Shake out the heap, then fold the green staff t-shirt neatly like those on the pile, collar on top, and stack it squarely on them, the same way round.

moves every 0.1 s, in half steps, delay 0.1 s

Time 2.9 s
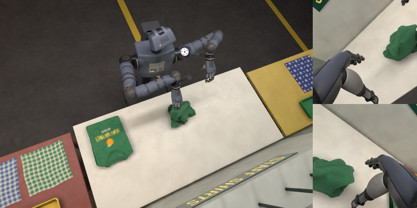C568 R573829384500600500529500404096t515488623i521606624m504606625r487607622l472604602e492789376 L628821439500600500471500596096t515512623i521394624m504394625r487393622l472396602e657809525

hold
R490498497500502500500 L495500493
R475498493500504500500e472484502 L487500480500502500500
R464498489500504500500e460474506 L482500472
R460496489500504500500e460482504 L482502470500502500500e510480470
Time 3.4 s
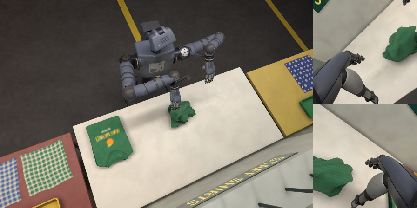C568 R568829383500600500526500404096t515488623i521606624m504606625r487607622l472604602e487787377 L625821435500600500472500596096t515512623i521394624m504394625r487393622l472396602e661811516

R458496488500506500500 L479502469500504500500e488444502
R450494489500508500500 L475500467e482428503
R446494487500508500500e448490503 L472502461500504500500e479426497
R439494482500508500500e437478513 L472506456500504500500
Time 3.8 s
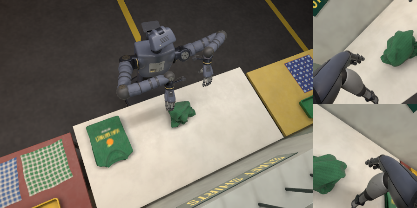C568 R558828380500600500521500402096t515488623i521606624m504606625r487607622l472604602e476785377 L620821428500600501475500597096t515512623i521394624m504394625r487393622l472396602e658796516

R432494479500510500500e429486512 L469506450498504500500
R427492480500510500500 L467508450498506500500
R425494480500510502500 L465510450498506500500
R427494480500510502500 L469510452498506500500
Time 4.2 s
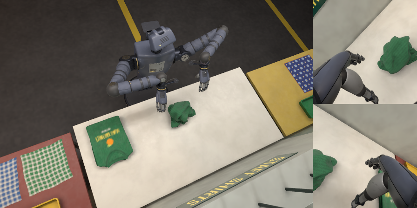C568 R542826376500600500514500401096t515488623i521606624m504606625r487607622l472604602e461784380 L613823417501600501479500598096t515512623i521394624m504394625r487393622l472396602e652778509

R427494480500510500500 L471512454
R427492480500510500500 L472514456498504502500
R427492480500512502500 L470514458498506502500
R427492480500512502500 L472516459498506500500
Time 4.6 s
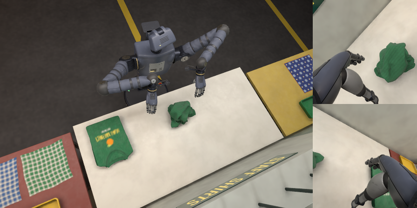C568 R526825372500600500506500400096t515488623i521606624m504606625r487607622l472604602e445788383 L606826407500600500483500599096t515512623i521394624m504394625r487393622l472396602e647767498

R428494480500510500500 L472518461500506500500
R427494480500510500500e434518532 L473518463500506500500e489478447
R427494480500510500500 L473518465498504500500e500492445
R427494482500510502500 L475520467498504500500e504502445
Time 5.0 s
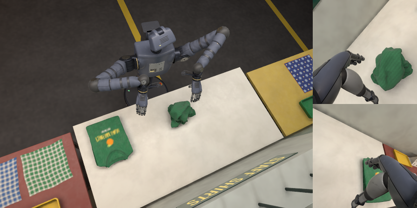C568 R509824368501600500498500400096t515488623i521606624m504606625r487607622l472604602e430793390 L600830399500600500487500599096t515512623i521394624m504394625r487393622l472396602e644762486

R427494482500510502500 L475522469e504506445
R428492480500510500500 L477526469500502500500e504508443
R426492478500512500500 L478532471e504510443
R425494480500512500500 L478538473e508518440
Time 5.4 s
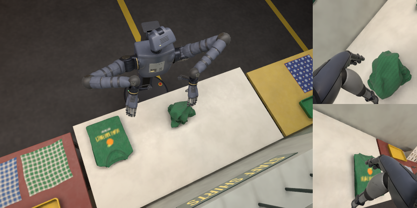C568 R493822363500600500490500401096t515488623i521606624m504606625r487607622l472604602e419799398 L595836392501600501489500599096t515512623i521394624m504394625r487393622l472396602e644764473

R427494480500510500500 L478544475e511528436
R428492480500510502500 L478548475e515536433
R428492480500510502500 L481552476e515542435
R427494480500510500500 L481554478e515548437
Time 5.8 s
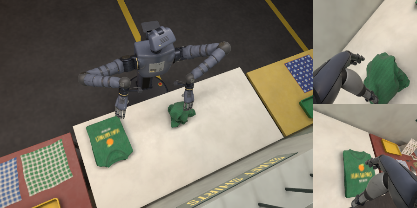C568 R476821359500600500482500402096t515488623i521606624m504606625r487607622l472604602e411805407 L590847386500600500489500599096t515512623i521394624m504394625r487393622l472396602e647771459

R429494482500510500500 L481554480e508544440
R452496489 L488536488
R481498495500504500500 L495514497
hold
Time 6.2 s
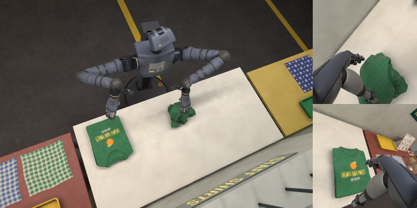C568 R466820356501600500477501403096t515488623i521606624m504606625r487607622l472604602e407809412 L587855383501600500489500599096t515512623i521394624m504394625r487393622l472396602e647777450

hold
hold
hold
L497522496
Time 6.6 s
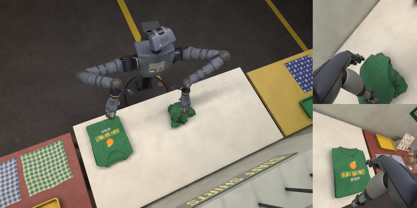C568 R466820356500600500476500403096t515488623i521606624m504606625r487607622l472604602e407809412 L587855384500600500489500599096t515512623i521394624m504394625r487393622l472396602e647777450

L495546495
L495556493
L493554493
L493552493498500502500
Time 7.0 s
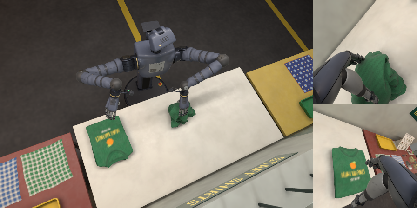C568 R466820356500600500477500403096t515488623i521606624m504606625r487607622l472604602e407809412 L586866382500600500489500599096t515512623i521394624m504394625r487393622l472396602e646781443

R500500502 L493552495
L493552495e497538466
L495550495
L495532497
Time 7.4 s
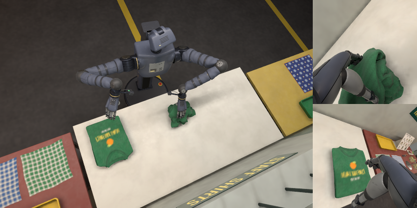C568 R466820356500600500477500403096t515488623i521606624m504606625r487607622l472604602e407809412 L584878381500600500489500599096t515512623i521394624m504394625r487393622l472396602e645788436

hold
hold
hold
L502502500t500498501i500503501m500502500r500503500l500502501
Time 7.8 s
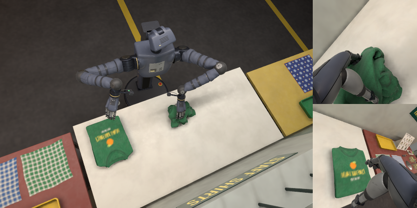C568 R466820357500600500477500403096t515488623i521606624m504606625r487607622l472604602e407809412 L584878381499600499489501599096t515512623i521394624m504394625r487393622l472396602e645789435

L504502499t500495501i500505501m500505500r500505500l500503502
Lt500496501m500505500r500505500
L500500502t500493501i500507501m500505500r500505500
Lt500493500i500507500m500505500r500505500l500503502
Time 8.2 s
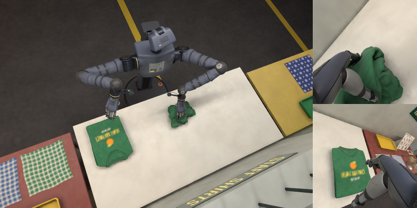C568 R466820357500600500477500403096t515488623i521606624m504606625r487607622l472604602e407809412 L584878381500600499489501599094t515508624i521399625m504399625r488399622l472399604e645789435

Lm500505500r500505500l500503502
Lt500495500i500506500m500505500r500505500l500503502
Lt500494500i500507500m500505500r500505500l501503502
Lt500493500i500507500m500505500r500505500l501504502
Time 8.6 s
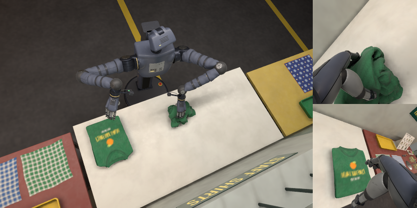C568 R466820357500600500477500403096t515488623i521606624m504606625r487607622l472604602e407809412 L584878381499600499489500599081t515501624i521406625m504405625r488405621l472402606e645789435

Lt500493500i500507500m500505500r500505500
Lt500493500i500507500m500505500r500505500l500505502
Lt500493500i500508500m500505500r500505500
Li500507500m500505500r500505500l500504501
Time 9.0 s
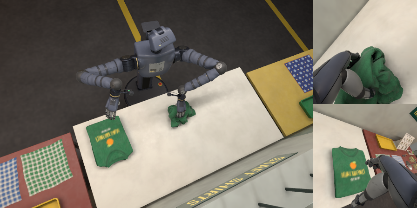C568 R466820357500600500477500403096t515488623i521606624m504606625r487607622l472604602e407809412 L584878381499600500489500599065t515493624i521413625m504412625r488411621l472409608e645789435

Lt500494500i500507500m500505500r500505500l500505501
Lt500494500i500507500m500505500r500505500l500506501
Lm500505500r500505500l500506500
Lt500495500i500506500m500505500r500505500l500505500
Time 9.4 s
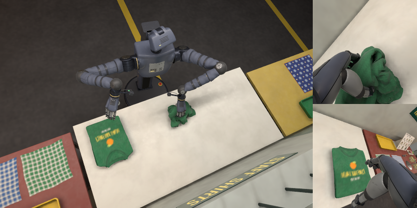C568 R466820357500600500477500403096t515488623i521606624m504606625r487607622l472604602e407809412 L584878381499600500489500599056t514489624i521418625m504417625r488416621l473415609e645789435

Lt501495500m500505500r500505500l500504500
Li500505500m500505500r500505500l500505500
Lt501495500m500505500r500505500l500505500
Li500504500m500505500r500505500l500504500
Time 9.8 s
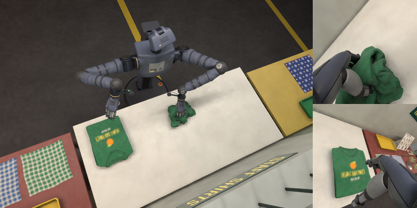C568 R466820357500600500477500403096t515488623i521606624m504606625r487607622l472604602e407809412 L584878381499600500489500599048t515486624i521422625m504423625r488423621l473422609e645789435

Lt500495500i500504500m500505500r500505500l500505500
Li500504500m500505500r500505500l500505500
Lt500495500i500504500m500505500r500505500
Li500504500m500505500r500505500l500505500
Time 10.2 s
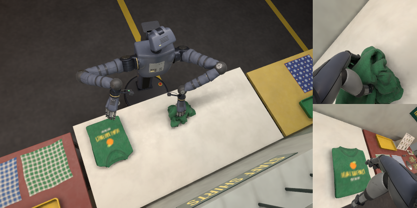C568 R466820357500600500477500403096t515488623i521606624m504606625r487607622l472604602e407809412 L584878381499600500489500599042t515484624i521425625m504428625r488428622l472427609e645789435

Lt500495500i500504500m500505500r500505500l500505500
Lt500495500i500504500m500505500r500505500l500505500
Lt500495500i500504500m500506500r500505500l500505500
Lt500494500i500504500m500506499r500505500l500505500
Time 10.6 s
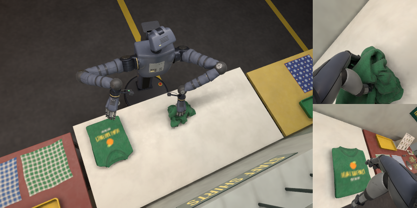C568 R466820357500600500477500403096t515488623i521606624m504606625r487607622l472604602e407809412 L584878381499600500489500599036t515481625i521428625m504433626r488434622l472433609e645789435

Lt500494500i500505500m500506499r500505500l500505500
Lt500493500i500505500m500506499r500505500l500505500
Lt500493500i500505500m500506500r500505500l500505500
Lt500492500i500506500m500506500r500505500l500506500
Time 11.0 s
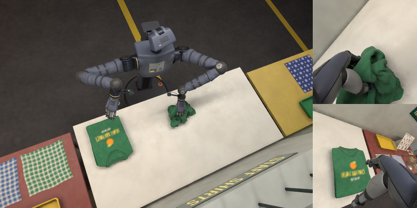C568 R466820357500600500477500403096t515488623i521606624m504606625r487607622l472604602e407809412 L584878381499600500489500599029t515478625i521431626m504438626r488439622l472439609e645789435

Lt500497499i500506499m500506499r500506500l500506500
Li500507500m500507499r500506500l501506500
Li500507500m500507499r500506500l501506500
Lm500507499r500506499l501506500
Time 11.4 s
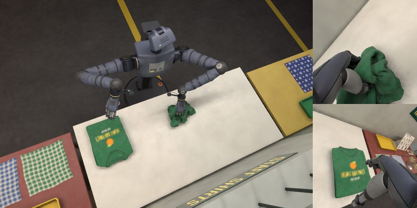C568 R466820357500600500477500403096t515488623i521606624m504606625r487607622l472604602e407809412 L584878381499600500489500599026t515481625i521436626m504443626r488445622l472446610e645789435

Li500509499m500507499r500506499l500506500
Li500509499m500507499r500506499
Li500509499m500507499r500505500
Li500509499m500508499
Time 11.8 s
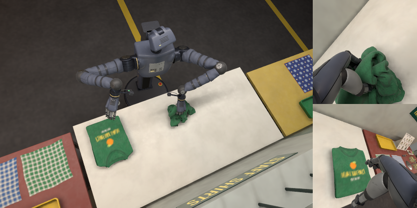C568 R466820357500600500477500403096t515488623i521606624m504606625r487607622l472604602e407809412 L584878381499600500489500599023t514483625i521441627m504447627r487450622l472451610e645789435

Lt501492499i500506498m500503498
Lt502477496i500511496m501506496
Lt503463490i499517492m501510494r500502499
Lt504456485i498521491m501512494
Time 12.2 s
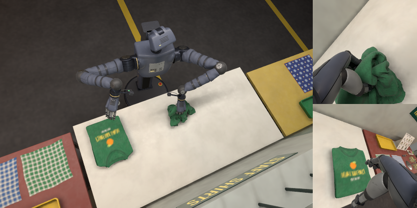C568 R466820357500600500477500403096t515488623i521606624m504606625r487607622l472604602e407809412 L584878381499600500489500599016t515479625i521445626m504449626r487451623l472451610e645789435

Lt504459485i498521491m501513494
Lt505460485i497521491
Lt505459484i496522491m504513494
Lt505458484m501514493
